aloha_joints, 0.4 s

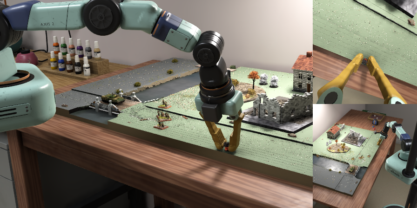R joints 31 77 42 20 55 -76, 468 -173 18, 25 17 -95, 56 -83 0, 12. Torso joints 749. Camera -41 -1058 433, 36 88 -30, 92 -39 -6
[0.540, 1.351, 0.730, 0.345, 0.957, -1.326, 0.12, 0.749]

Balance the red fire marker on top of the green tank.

[0.540, 1.330, 0.746, 0.344, 0.961, -1.324, 0.08, 0.749]
